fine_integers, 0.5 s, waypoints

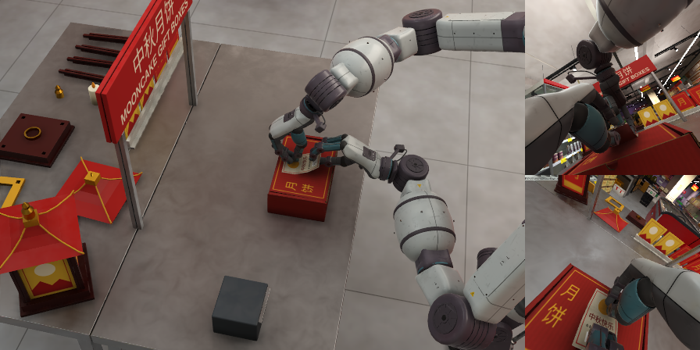R 731 -51 898, -16 0 -99, 99 0 -16, 0, tips 20 47 152, 31 60 152, 6 61 153. L 651 -43 924, 88 -4 -48, -48 -11 -87, 14, tips 21 -41 153, 30 -75 155, 6 -75 154. Base. Camera 538 1250 2246, 14 -66 -74, -98 -21 0
73068,-5098,89797,-21400,-21319,1750,0,1979,4670,15220,3056,6038,15198,588,6140,15293,65100,-4302,92394,-16644,15230,-10256,1401,2138,-4057,15290,2971,-7489,15458,583,-7505,15435,0,0,0

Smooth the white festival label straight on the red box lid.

72887,-5107,89049,-21361,-21310,1840,0,2057,4873,15166,3143,6590,15417,567,6287,15354,62225,-4202,92493,-16655,15237,-10248,1496,2147,-3952,15289,2970,-7594,15458,584,-7611,15434,13,9,2
